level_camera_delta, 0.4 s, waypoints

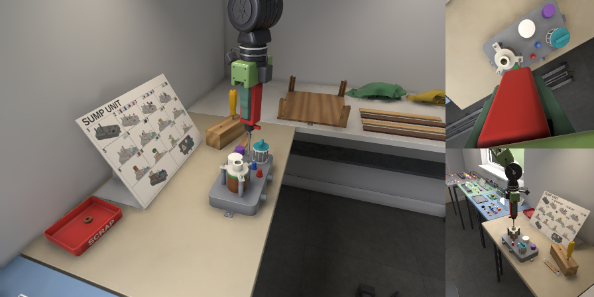R 67 286 618, 0 100 0, 60 0 80, 41. Camera 546, -1 53 85, 100 2 0

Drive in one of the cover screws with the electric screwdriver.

R501516500500500500490
